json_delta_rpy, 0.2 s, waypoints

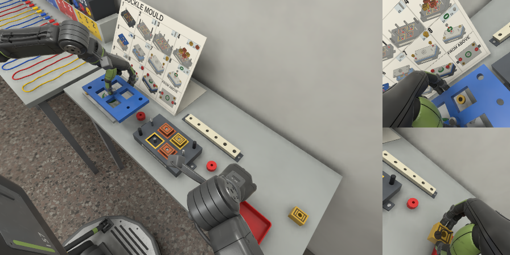R 427 -216 118, 0 0 -100, 100 -1 0, 27, tips 15 26 124, 24 68 125, 7 68 125, -10 42 56, -22 42 51. L 473 264 116, -15 0 -99, -99 1 15, 65, tips 15 -7 125, 24 -87 125, 7 -87 125, -10 -43 56, -22 -42 51. Base. Camera 219 -259 649, 45 36 -82, 67 -74 4

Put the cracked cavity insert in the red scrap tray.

{"right": {"position": {"x": -2.2, "y": -51.8, "z": 1.0}, "rotation": {"roll": 0.0, "pitch": 0.3, "yaw": 0.4}, "grip": 0.13, "thumb": {"thumb_x": 1.6, "thumb_y": 18.9, "thumb_z": -5.7}, "index": {"index_x": -1.1, "index_y": -10.2, "index_z": -3.2}, "middle": {"middle_x": -1.1, "middle_y": -11.3, "middle_z": -4.0}, "ring": {"ring_x": -0.1, "ring_y": 0.2, "ring_z": -0.2}, "little": {"little_x": 0.4, "little_y": 0.0, "little_z": -0.1}}, "left": {"position": {"x": 0.0, "y": 0.2, "z": 2.2}, "rotation": {"roll": 0.2, "pitch": 0.5, "yaw": 0.0}, "grip": 0.52, "thumb": {"thumb_x": 1.6, "thumb_y": -29.4, "thumb_z": -4.2}, "index": {"index_x": -1.4, "index_y": 17.1, "index_z": -1.2}, "middle": {"middle_x": -0.4, "middle_y": 16.0, "middle_z": -2.9}, "ring": {"ring_x": -0.1, "ring_y": -0.2, "ring_z": -0.1}, "little": {"little_x": 0.6, "little_y": 0.8, "little_z": 0.6}}, "base": {"forward": -0.1, "left": 0.1, "turn_left": 0.0}}
